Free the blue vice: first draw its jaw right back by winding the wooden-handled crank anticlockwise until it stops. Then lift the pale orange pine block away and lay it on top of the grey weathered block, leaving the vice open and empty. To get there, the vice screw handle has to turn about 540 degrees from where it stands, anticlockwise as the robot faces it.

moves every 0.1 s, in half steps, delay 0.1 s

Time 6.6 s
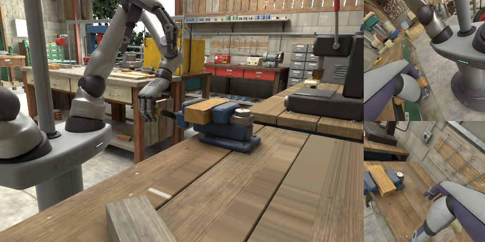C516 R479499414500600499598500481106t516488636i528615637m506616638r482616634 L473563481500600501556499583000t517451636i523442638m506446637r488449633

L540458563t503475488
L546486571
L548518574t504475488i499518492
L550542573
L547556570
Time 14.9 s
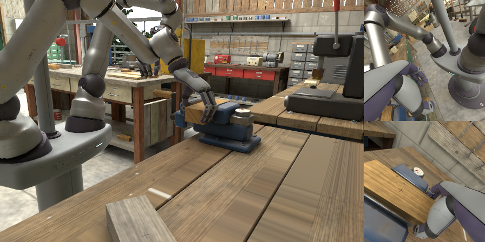C516 R514549449500600500584500445064t516512637i526592638m506593638r485589634 L472523506500600500555500583050t516482637i526416638m506415638r485415633

R480500477t501526496i499484498r500498500
R480498477t501519498i499488499m500492499
R487498482t500506500i500496500m500497500r500501500
R493498490t500499500i500501500m500501500
Rt500499500i500501500m500501500r500503500
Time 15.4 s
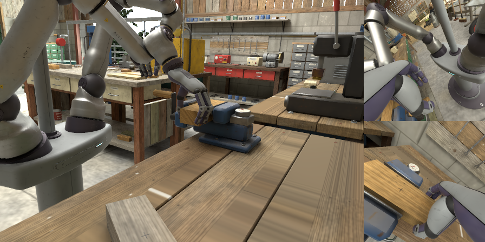C516 R510549444500600500583500445065t517511637i526593638m506593638r485587634 L472523506500600500555500583050t516482637i526416638m506415638r485415633

Rt500499500i500502500m500502500r500503500
R502500503500496500500t500499500i500502500m500502500r500503500
R506500508500494500500t500494500i501505500m500505500r499507500
R513502520r499509500
R517502530500498500500t499503500i500497500m500496500r500496500
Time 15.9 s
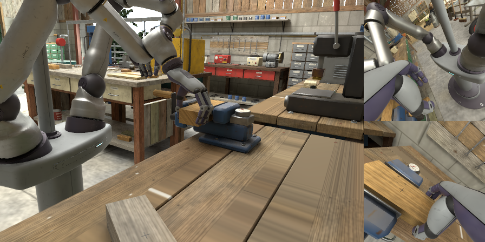C516 R510549445500600500585500447072t517508637i527596638m506597638r485592634 L472523506500600500555500583050t516482637i526416638m506415638r485415633

R516500525t499504500m500495500r500495500
R512500516m500495500r500496500
Rt500499500i500495500m500495500r500502500
Ri500495500m500495500
Ri500501500m500495500
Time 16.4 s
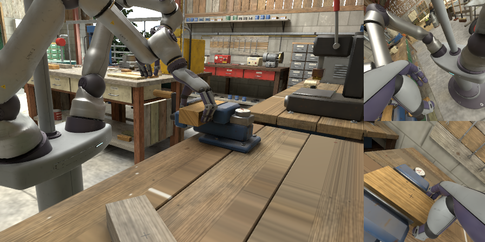C516 R514549450500600500585500448069t516508637i526593638m505593638r485592634 L472523506500600500555500583050t516482637i526416638m505415638r485415633

Rt501511500i500496500m500498499r500499500
Rt501524498i499490499m500496498r500497500
Rt502533495i499483498m500493498r500496499
Rm500491498r500496499
Rt502531495i498480498m500487498r500495499
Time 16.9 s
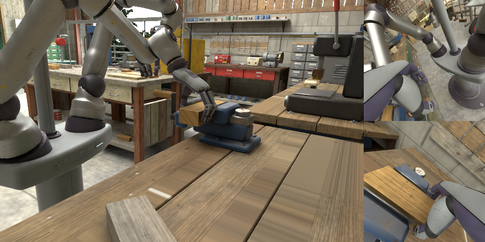C516 R514549450500600500585500448064t516511637i526592638m506592638r485592634 L472523506500600500555500583050t516482637i526416638m506415638r485415633

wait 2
R500484500505500496500m500488498
R500468500511500494500
R499454498512500493500
R499442498511500492500
R499432498
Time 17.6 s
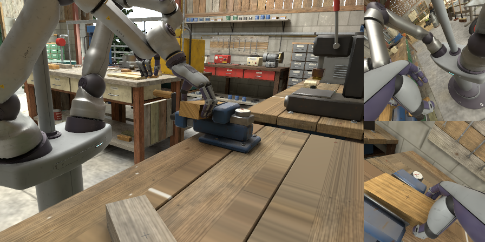C516 R514544450503600506585500448064t516510637i526591638m505591638r485590633 L472523506500600500555500583050t516482637i526416638m505415638r485415633

R500434500
R501442502
R500450500
R500472500
R500490500502500499500
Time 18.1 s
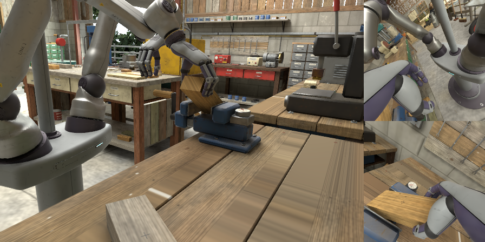C516 R514528450506599508585500447064t516510637i526591638m506591638r485590633 L472523506500600500555500583050t516482637i526416638m505415638r485415633

hold
hold
R494486489497500502500
R487474480494500505500
R480464470490500507500
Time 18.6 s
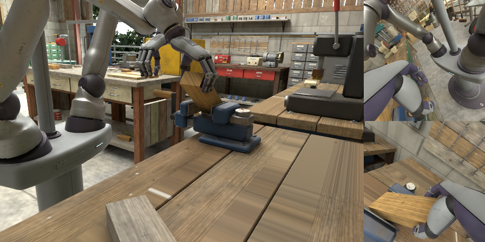C516 R513525448504600507585500447064t516510637i526591638m505591638r485590633 L472523506500600500555500583050t516482637i526416638m506415638r485415633

R476460461484500509500
R467458450484500509500
R459460438489500508500
R451468424494500505500
R450480420498502501500
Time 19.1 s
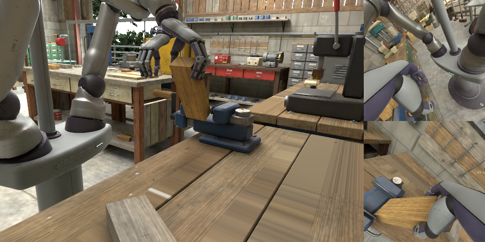C516 R503515434497600495585500447064t516510637i526591638m505591638r485588633 L472523506500600500555500583050t516482637i526416638m505415638r485415633

R463492420500514500500
R478504424500526500500
R494512432500532500500
R503516438500534500500
R512520446500536500500
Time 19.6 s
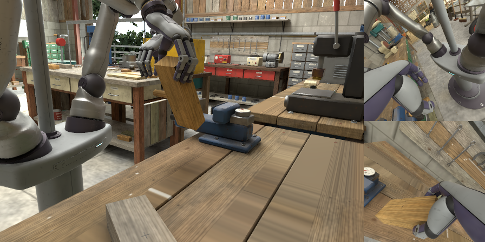C516 R496515415496600495575500434064t516510637i526591638m506591638r485588633 L472523506500600500555500583050t516482637i526416638m505415638r485415633

R514522449500536500500
R518526454500534500500
R519530456500534500500
R523534458500534500500
R524538459500532500500
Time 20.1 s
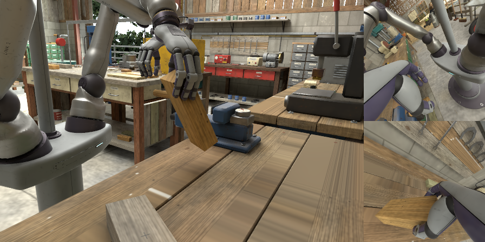C516 R501523400494600498546501411064t516510637i526591638m505591638r485588633 L472523506500600500555500583050t516482637i526416638m505415638r485415633

R525538466498528501500
R520532477500522500500
R512518489t501532495r500498501
R504504495499502498500
hold
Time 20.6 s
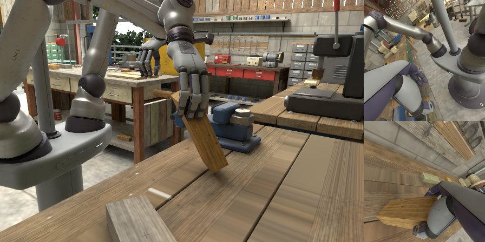C516 R505531394493600499528501404064t516510637i526591638m506591638r485587634 L472523506500600500555500583050t516482637i526416638m506415638r485415633

hold
R498512501
R494528499501500494500
R481532494504500485500
R467526490506500478500
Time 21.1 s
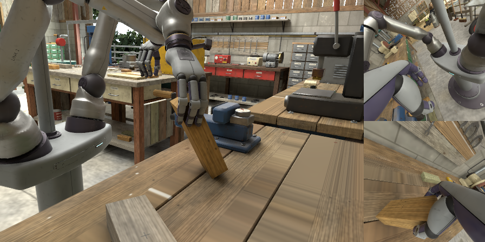C516 R505535393496600499528500404064t515510637i526591638m506591638r485587634 L472523506500600500555500583050t516482637i526416638m506415638r485415633

R459524488508502474500
R456524488510502470500
R457524490509500468500
R459528488508500471500t502524497i499486498m500491498
R463530490510500473500t501508500i500495500m500497500r500499500
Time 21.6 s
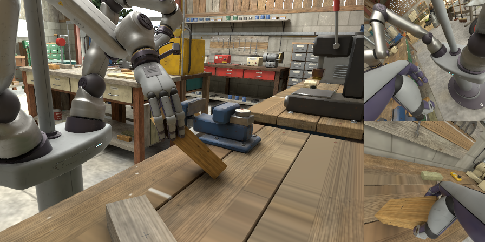C516 R495542391524597505528498404064t515510637i526591638m505591638r485588634 L472523506500600500555500583050t516482637i526416638m505415638r485415633

R467528492508500474500t500499500i500501500m500501500r500501500
R480518497506500485500t500499500
Ri500501500m500501500r500501500
Rt502502500m500499500r500499499
Rt502508500i500496500m500497500
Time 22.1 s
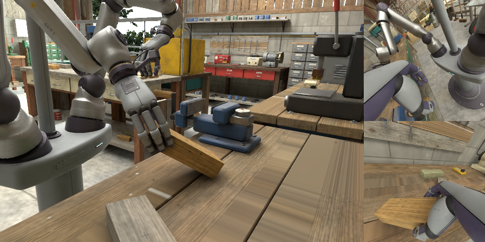C516 R490547390538592511528499404069t515507637i526592638m506593638r485590634 L472523506500600500555500583050t516482637i526416638m505415638r485415633

Rt502516499i499492499m500495499r500497499
Rt501521498i499489499m500494498
R496504498498502501500t501516499i499492500m500495499
R488516497498502504500t500511500i500494500m500497500r500498500
R482530496498500507500t500507500i500496500m500498500r500499500
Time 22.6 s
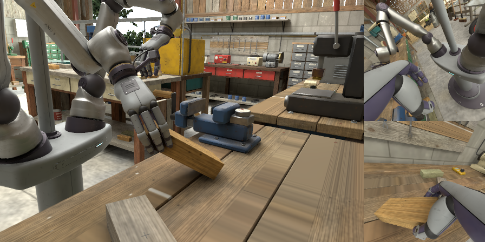C516 R489548389537592510528499404065t516510637i526591638m506592638r485590634 L472523506500600500555500583050t516482637i526416638m505415638r485415633

R481542494497500510500t500505500i500497500r500499500
R481548494497500510500t500504500i500498500m500499500r500499500
R486550495497500510500t500505500r500498500
R492548499497500510500t500507500
R497540500499500508500t500508500i500497500m500498500
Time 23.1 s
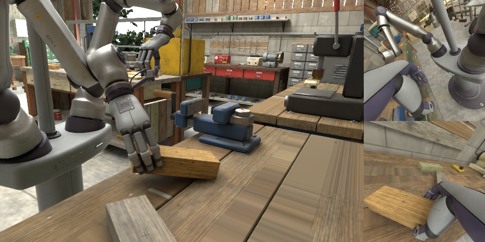C516 R485559388530595508528499404067t516508637i526592638m506592638r485590634 L472523506500600500555500583050t516482637i526416638m506415638r485415633

R500530500499500506500t500509500i500496500m500497499
R502520499498500504500
R500512500
hold
R500504500501500502500
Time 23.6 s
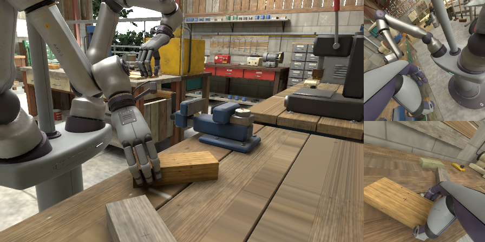C516 R484566388526596506528499404066t515508637i526591638m506591638r485590634 L472523506500600500555500583050t516482637i526416638m506415638r485415633

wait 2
R500500500t500505500i500498500m500499500r500499500
Rt500499500i500499500m500499500r500499500
R500500500i500501500m500501500r500501500
Rt500498500i500502500m500502500r500502500
R507500502t500498500i500503500m500503500r500503500
R516500505t500497500i500503500m500503500r500503500
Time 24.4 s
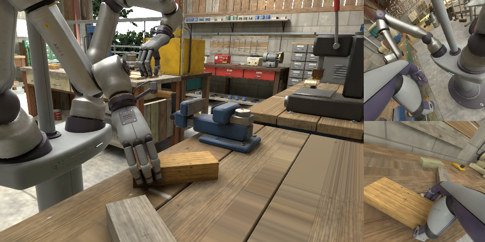C516 R484566388525597507528499404069t515507637i526593638m506592638r485591634 L472523506500600500555500583050t516482637i526416638m505415638r485415633

R532500509502502499500t501497500i500505500m500506500r499508500
R544500512t501499500
R550500513500502497500
R547500510t501502500i500498500m500497500r500497500
R536500508t500505500i500496500m500495500
